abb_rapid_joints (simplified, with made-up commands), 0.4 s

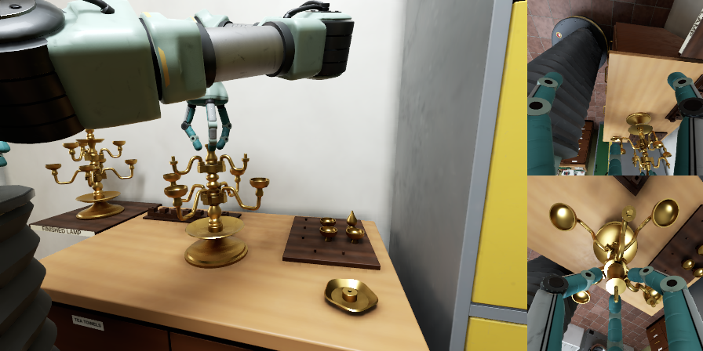R joints 131 74 -108 116 -118 131 -68, 362 -399 1170, -1 0 -100, -45 -89 0, 40, tips 0 -28 147, 24 14 146, -24 14 147. L joints 89 30 -64 106 -117 125 40, 430 73 1153, -14 -28 -95, 99 4 -15, 142, tips 0 82 147, 71 -41 147, -71 -41 147. Torso joints 430. Base. Camera -234 -348 1198, 94 -28 -18, -29 -96 -2
T_ROB_R: MoveAbsJ [130.8,73.9,-108.2,116.4,-118.4,131.2,-67.7], v10, fine, tool0;
T_ROB_R: g_MoveTo 39.7;
T_ROB_R: Set_thumb [0.0,-28.2,146.9];
T_ROB_R: Set_index [23.9,13.9,146.3];
T_ROB_R: Set_middle [-24.0,13.8,146.5];
T_ROB_L: MoveAbsJ [88.6,30.2,-63.7,105.8,-116.5,125.3,39.9], v10, fine, tool0;
T_ROB_L: g_MoveTo 142.1;
T_ROB_L: Set_thumb [0.0,82.0,146.6];
T_ROB_L: Set_index [71.1,-41.0,146.5];
T_ROB_L: Set_middle [-71.1,-41.0,146.5];
Set_torso [429.5];
Set_base [0.0,0.0,0.0];

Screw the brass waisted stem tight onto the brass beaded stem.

T_ROB_R: MoveAbsJ [137.0,73.2,-115.9,116.5,-115.3,127.1,-130.2], v80, fine, tool0;
T_ROB_R: g_MoveTo 33.8;
T_ROB_R: Set_thumb [0.0,-26.0,146.9];
T_ROB_R: Set_index [22.9,12.9,146.3];
T_ROB_R: Set_middle [-22.0,12.8,146.5];
T_ROB_L: MoveAbsJ [88.5,30.2,-63.7,105.8,-116.6,125.2,39.9], v10, fine, tool0;
Set_torso [430.5];
Set_base [-0.1,-0.1,0.0];
